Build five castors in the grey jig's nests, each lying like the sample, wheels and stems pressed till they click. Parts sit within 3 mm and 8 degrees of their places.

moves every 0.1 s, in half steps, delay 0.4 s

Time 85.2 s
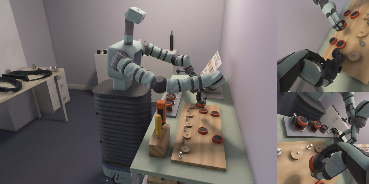C523 R589630525500600500476500597043t513512605i520567605m505567605e525592504 L592629573500600499424500565033t513484604i521438606m505438605e573601662

R480498625 L494498619
R478498624e520524553 L494498619
R473498621 L489500614
R466502615 L483502613
R449506606 L467506608
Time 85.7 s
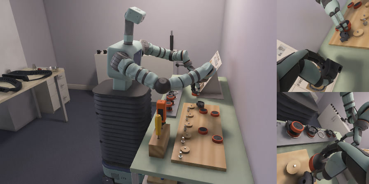C523 R588629559500600500476500597043t513512605i520567605m505567605e529597512 L594628604500600499424501565033t513484604i521438605m505439605e568600692

R433510598 L453510600
R424514592 L439512596e404430578
R425518585 L436514591502498500500e405408562
R441522565 L443520576e425394537
R460528545 L455522558
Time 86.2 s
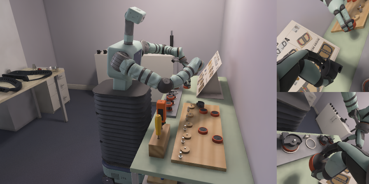C523 R580630592500600500476500597043t513512605i520567605m505567605e534603525 L591629636500600499424501565033t513484604i521438605m505439605e549589722

R479528522 L473520531t501486497i498508498m500506498
R493520503 L487516512
R498508498
Li498508499
hold
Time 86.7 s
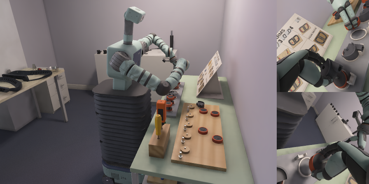C523 R563637613501600500476500597043t513512605i520567605m505567605e532611533 L576634658500600499424501565033t513484604i521438605m505439605e528564735

hold
hold
hold
R499498496 L496498497
R497498493
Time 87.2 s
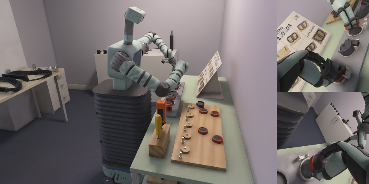C523 R563640613500600500476500597043t513512605i520567605m505567605e531613533 L575636660500600500424500565034t513484604i520438605m505438605e527562736

R497498495
L496496499500502500500
hold
hold
R498504498 L496498501498498500500
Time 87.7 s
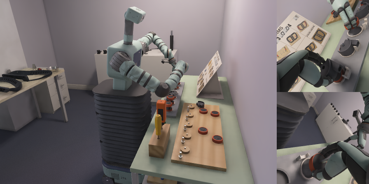C523 R563640613500600500476500597043t513512605i520567605m505567605e530613533 L575636660500600500424500565034t513484604i520438605m505438605e527563736

R498514498498502500500 L496502501
R498522498 L496506501498498500500
R498524498 L496510501
R498522498t502521496 L498514500
R498518500e492516509 L498514500
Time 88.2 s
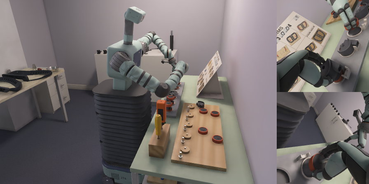C523 R563641613500600500477500597043t513512605i520567605m505567605e530613533 L575637660500600499424500565034t513484604i520438605m505438605e527563736

R498512500500500500500e494514509 L498516500
R498508498 L496516499
R496504497 L496514499
R496500499 L496514499
L496508497
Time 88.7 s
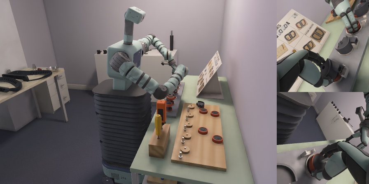C523 R563648613500600499477501597043t513512605i520567605m505567605e528617534 L574641660500600498423501564034t513484604i520437605m505438605e526569737

hold
L498498500
hold
Ri499490499m500490498 Lt501487497m500505499
R498500498t500510499i499495500m500495499 L498498500t500494499i499504499m500503499
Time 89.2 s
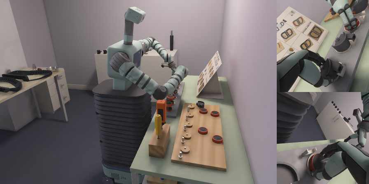C523 R563649612500600499477501597043t513512605i520567605m505567605e527618534 L574645660500600498423501564034t513484604i520437605m505438605e525575737

R498504498500498500500t500499500i499500500m500499500 L498502500t500501500i500499500m501500500
Ri500501500m500501500 Lm500499500
Rt500499500i500502500m500502500 Lt500501500i500498500m500498500
Rt500499500i500502500m500503500 Lt500502500i500498500m500498500
Rt500497500i500503500m500504500 Lt500503500i500497500m500497500
R498492498t500491500i500508500m500510500 L498494500t500508500i500492500m500491500
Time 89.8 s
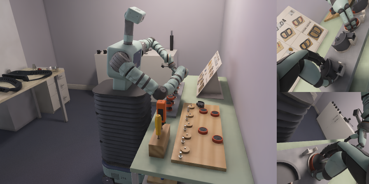C523 R563650612500600499476501597046t513510605i520568606m505567605e527618534 L574646660500600498423501564037t513486604i520436605m505438605e525576737

R498480500t500487500i500513500m501517500 L498490500t500513500i500487500m500486500
R497454495500502500500t500490500i500510500m501512500 L498480498t500515500i500486500m500485500
R499424487500506500500m500505500 L497468495
R504406470500518500500m500499500 L499458487
R509402449500534500500 L501454474500502500500
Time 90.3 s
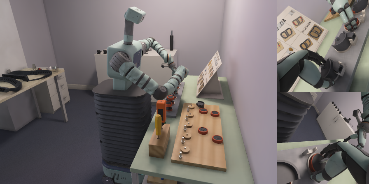C523 R563649612500600499476501597059t513504605i520575606m505575606e527618534 L575646660500600498423501564049t513491604i520430606m505430605e525576737

R513404429500544500500e498452430 L505460456
R515406419500550500500e491450425 L508468440500504500500
R516408415500554500500e485442423 L511476429500506500500
R516408415502554500500e481434426 L512482423500508500500
R516412413500556502500e476432430 L511484418500508500500
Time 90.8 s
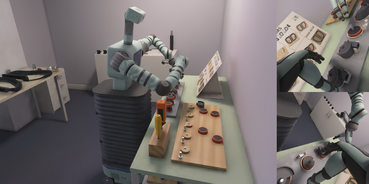C523 R565627604500600499495501600075t513496605i520583606m505583606e531607525 L575637656500600499424501565074t513504604i520418606m505418605e528569736

R514420413500556502500 L511486418498508500500
R514436411500556500500 L511486418498508498500
R515460407500558500500 L511488418500506498500
R516480405500560500500 L511492418500506498500
R518492404500562500500 L513496419500508500500
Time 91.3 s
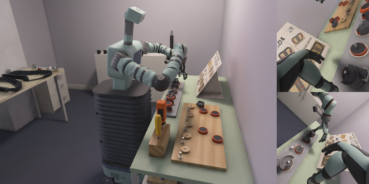C523 R569605583500600499541501591075t513496605i520583606m505583606e527591505 L578632638499600499427500569074t513505604i520418606m505418605e543589727

R518496404498562500500e454484464 L513496419500508500500
R518498404498562500500 L513496419498506498500
R518498406498562500500 L512496421498506498500
R518498406498562500500 L512496421500506500500
R518498406500562498500 L510496420498506500500
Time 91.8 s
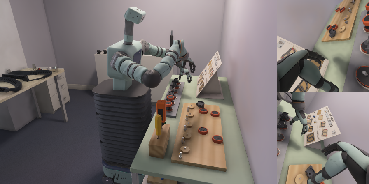C523 R574595554499600500587501550075t513496605i520583606m505583606e513579490 L582630613499600499433500574074t513505604i520418606m505418605e560600706

R518498406500564500500 L512498421498508500500
R518496406498564500500 L512498421498508500500
R518496406498562500500 L512496421498506498500
R517502408498562500500 L512496423498506498500
R519506408498562500500 L514498423498506500500
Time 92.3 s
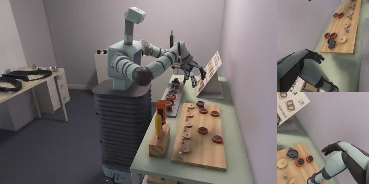C523 R579596528500600501600500492075t513496605i520583606m505583606e503573483 L586630590499600499438500578074t513505604i520418606m505418605e569603684

R519522410498560500500 L514502423498506500500
R518546416498556500500 L514506423498508500500
R517568420498554500500 L514508423498508500500
R517584420498554500500 L514512423498506498500
R516590422498554500500 L514514425498506498500
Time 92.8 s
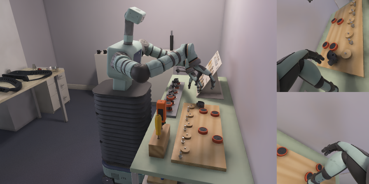C523 R585597501500600501578501437075t513496605i520583606m505583606e500568482 L590631568499600500443500582074t513505604i520418606m505418605e572602662

R516592424498552500500 L514514425498506500500
R515590426498552500500 L512512431498506500500
R515588428498550500500 L512510443
R510572441498540500500 L509508459498504498500
R506548462498528502500 L505504475
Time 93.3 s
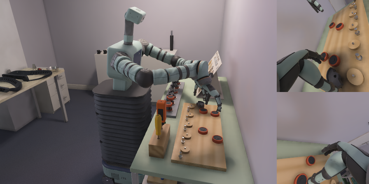C523 R589618477500600501536501407075t513496605i520583606m505583606e506575484 L593635546500600501449499586074t513505604i520418606m505418605e569600641

R503524484498516500500 L502500490
R502508498 L500496500
L499496504498500500500
hold
R497496505
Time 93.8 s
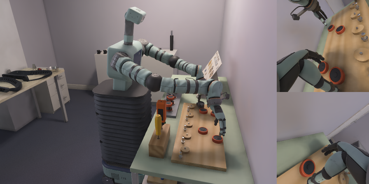C523 R592637460500600500498500400075t513496605i520583606m505583606e517585493 L596638533500600501452499588074t513505604i520418606m505418605e563596624

hold
hold
L499496506
R497496504
L499496506
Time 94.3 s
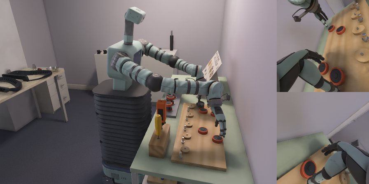C523 R593638460500600500498500400075t513496605i520583606m505583606e518585494 L596638532500600500452500588074t513505604i520418606m505418605e563595624

L499496504
hold
R497504504t500502500i500498500m500497500 L497504504t500496500i500503500m500503500
R496532507t500508500i500492500m500492500 L497532504t500491500i500508500m500509500
R496554509502500500500t500511500i500490500m500489500 L497558504500500502500t500488500i500511500m500512500
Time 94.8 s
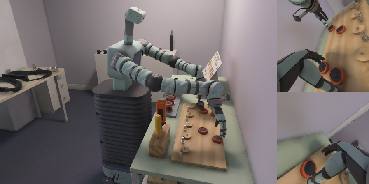C523 R593638460500600500498500400075t513496605i520583606m505583606e518586494 L596638533500600500452500588074t513505604i520418606m505418605e563596624

R496550507t499510500i500490500m500489500 L497554504t500488500i500511500m500512500
R497532504t499509500i500490500m500488500 L497534504t500489500i500511500m500511500
R497514504t500510500i500490500m500495500 L497514504t500497500i499501500m500501500
Ri500497500m500498500 Lt500490499i499503499m500503499
Rt500501499m500497499 Lt501482497i499506499m500507498
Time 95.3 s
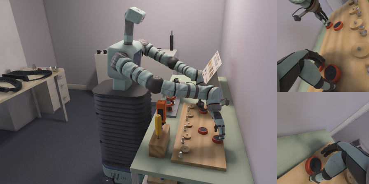C523 R593646461500600501498501400057t513504605i520574606m505574606e519589496 L596647533499600500452500588055t513495605i520427606m505428605e561598624

Rt501509499i500495499m500493498 Lt501480497i499509499m500509498
Rt501516497i499490498m500489497 Lt502480497i499512499m500512498
Rt501520497
R497494505t501522496i499489498m500488497 Lt501480496
R496494507m500488498 Lt501479496
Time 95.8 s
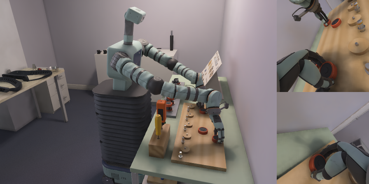C523 R593650461500600501498501400046t513509605i520568606m505567605e520591497 L596650533499600500452500588044t513488604i520431605m505432605e560600623

hold
hold
R497486504 L497492504
R497472504 L497484504
R500446508 L497462504
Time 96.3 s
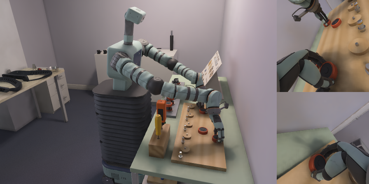C523 R593650462500600501498501400043t513510604i520566605m505565605e520591497 L596650533499600500452500588043t513489605i520433605m505434605e560600623

R505426517500496500500 L496442507
R518428541500488500500 L494434521
R536444571500480500500 L492434539
R550464594500472502500 L488450567
R558478606500468500500 L486466589
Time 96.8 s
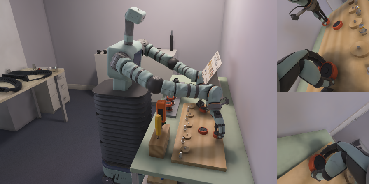C523 R593644462500600501498501400043t513510604i520566605m505565605e519589496 L596646533499600500452500588043t513489605i520433605m505434605e561599624

R560482613500466500500e543494548 L484476599
R558484612500466500500e542490552 L481480602
R544484611500464498500 L480486604
R525488614500460498500 L480490604
R498490616500456500500 L480492604
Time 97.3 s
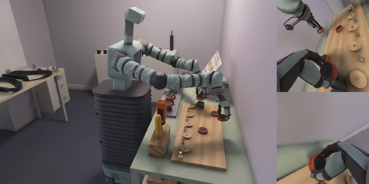C523 R606632484500600501522501402043t513510604i520566605m505565605e524585500 L594632549500600499452501588043t513489605i520433605m505434605e569600639

R477494620500454500500 L480496604
R465496621500452500500 L482498605
R463496621502450500500 L482498605
R461498620502450500500 L480500604
R461498620502450500500e506506511 L482500605
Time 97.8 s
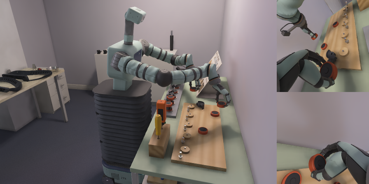C523 R614629516500600500557500418043t513510604i520566605m505565605e530585507 L589629577500600499452501588043t513489605i520433605m505434605e572604667

R460498622502450502500 L482498605
R459498618502450502500 L482498605
R445500607502454500500 L481500602
R428502591502458500500 L481502602
R407504575502462500500 L481504602
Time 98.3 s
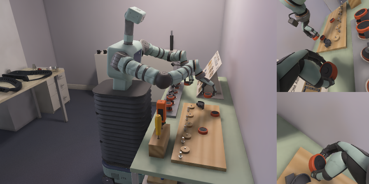C523 R604629549500600499588500453043t513510604i520566605m505565605e529588507 L585629605500600499452501588043t513489605i520433605m505434605e565602695

R393506563502464500500 L481506602
R386508556500464502500 L483510603e415438572
R387510554500466502500 L484512599
R396512550502470502500 L484514585
R407512544502474502500 L488514567
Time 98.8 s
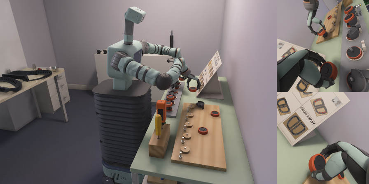C523 R586630576501600499600499492043t513510604i520566605m505565605e530591510 L580630634500600499452501588043t513489605i520433605m505434605e548592722

R437512528500482502500 L491512543
R467512513500490502500 L494508519
L497502505
L498500502
hold
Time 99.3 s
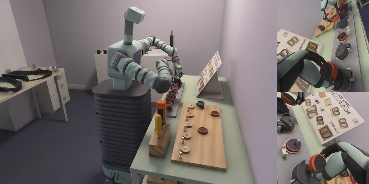C523 R559633590501600499598499521043t513510604i520566605m505565605e529596510 L577634657500600499453501588043t513489605i520433605m505434605e528573736

hold
hold
hold
R496498497 L496496497
R497500495 L495496495
hold
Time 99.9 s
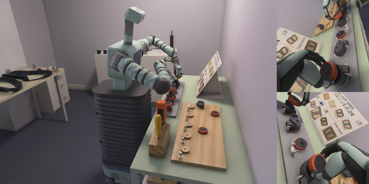C523 R556635591500600499597500523043t513510604i520566605m505565605e529598511 L577636658499600500452500588043t513489605i520433605m505434605e526571737

hold
Rt500521497i499490499m500488497
hold
R498498498498500500500 L498498502
R499502496492500500500 L500502502498500498500
R499506494490500500500 L500506502
R498510498 L498508502
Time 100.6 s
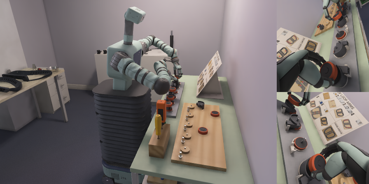C523 R556635590500600499597500523043t513510604i520566605m506565605e528598511 L576636658499600500452500588043t513489605i520433605m505434605e527571737

R498514500 L498508500
R496514497 L498510498
R496510497 L496508497
L496502499
hold
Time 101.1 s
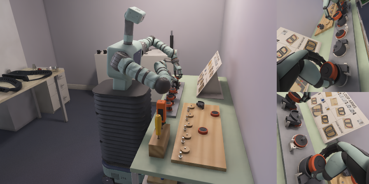C523 R557637590500600494597502523043t512509605i520565605m506565605e529598512 L577637659500600499452501588043t513489605i520433605m505434605e526573737

hold
R498502500t501518498i499492499m500491498 L498500500t500483497i500508499m500509498
R498504500500502500500t500507500i500497500m500496500 L498504500t500493500i500503500m500503500
R498502498t500499500i500501500m500501500 Lt500501500i500499500m500499500
Rt500499500i500501500m500501500 Lt500501500m500499500
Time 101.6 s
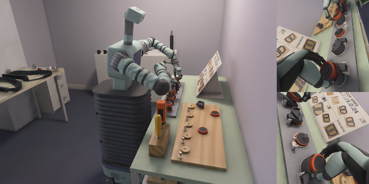C523 R556640590500600494597502523043t512509605i520565605m506565605e528600512 L577640658500600499452501588043t513489605i520433605m505434605e526576737

Rt500499500i500502500m500502500 Lt500501500i499498500m500498500
R498496500t500498500i500502500m500502500 Lt500502500i500498500m500498500
R498490500t500496500i500506500m500506500 Lt500505500i500495500m500495500
R501480494t500491500i500511500m500511500 L498494500t500509500i500490500m500490500
R514466481500506500500t500494500 L498490500i500493500
R532456464502512498500 L496488497
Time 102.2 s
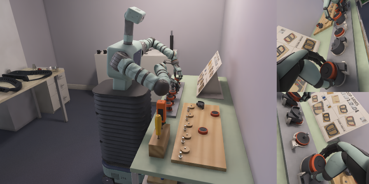C523 R557641589499600494597502522048t512507605i521567605m506567606e528601512 L577641658500600499452501588047t513491605i520431605m505432606e526576737

R553460444502518498500i499502500 L496484497
R566470428502522498500 L498478498
R574482419502526498500 L498474500
R577492416502526498500 L496472499
R577500416503526496500 L496472499e498482500
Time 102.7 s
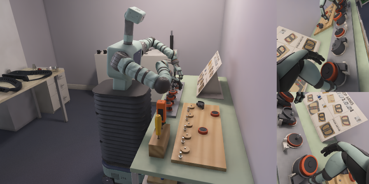C523 R561635585500600495598501518066t512499605i521578606m506578606e528596509 L577639658500600499452501588065t513499605i520422606m505422606e526575737

R576508420503526496500 L498474502
R571520425502526498500 L498476500
R563528431502522498500 L496480499
R546528448502516498500 L496486499
R527520469500510498500 L496490501
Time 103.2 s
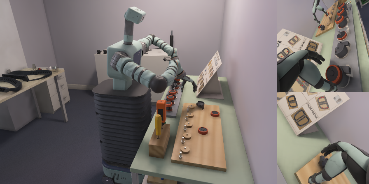C523 R581631564499600498600501495067t512499605i520579606m506578606e522591500 L577633658500600499452501588066t513500605i520422606m505421606e526569737

R511508486 L498492502
R501500496500502498500
hold
hold
hold
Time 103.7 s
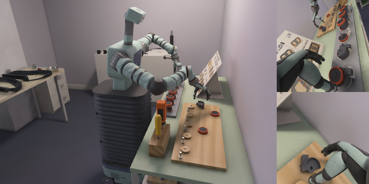C523 R596638548499600500597501477067t512499605i520579606m506579606e521594500 L577630658500600499452501588066t513500605i520422606m505421606e525565737

R496526501498498500500t501502500i500499500m499498500
R496552501t501507500i500493500m499492500
R496548501498498498500t500511500i500489500m500489500
R496532499t500511500i500490500m500488500
R498514500t500510500i500490500m500488500
